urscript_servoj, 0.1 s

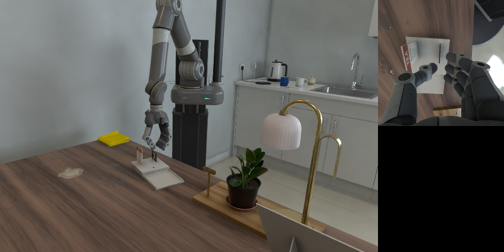R joints 29 31 3 136 -10 16 -149, 386 -157 111, 0 0 -100, -56 83 0, 17, tips 0 -21 176, 30 20 178, 0 20 178, -30 19 178. Torso joints 813. Base. Camera 1709 11 616, -96 -1 -29, -2 100 3
servoj([0.5070, 0.5380, 0.0570, 2.3701, -0.1696, 0.2710, -2.5976])
rq_move(226)
set_thumb([0.000, -0.021, 0.176])
set_index([0.030, 0.020, 0.178])
set_middle([0.000, 0.020, 0.178])
set_ring([-0.030, 0.019, 0.178])
set_torso([0.813])
set_base([0.000, 0.000, 0.0000])

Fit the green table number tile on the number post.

servoj([0.5392, 0.5536, 0.0441, 2.3820, -0.1812, 0.2445, -2.6073])
rq_move(225)
set_thumb([0.000, -0.022, 0.176])
set_middle([0.000, 0.019, 0.178])
set_base([0.000, 0.000, -0.0004])
